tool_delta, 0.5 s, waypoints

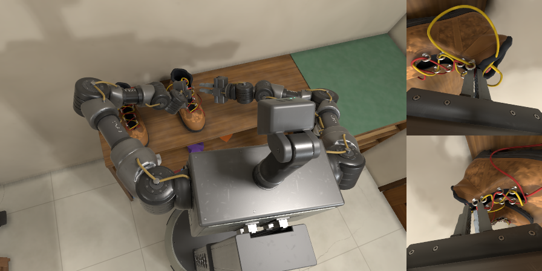R 103 1013 721, -81 44 38, 13 77 -62, 14. L 26 1021 712, 23 63 74, -15 -73 67, 4. Base. Camera 1196, 9 90 43, 99 -10 0

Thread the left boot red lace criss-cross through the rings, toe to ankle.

R500500500 L500500500500500500496 B500500500
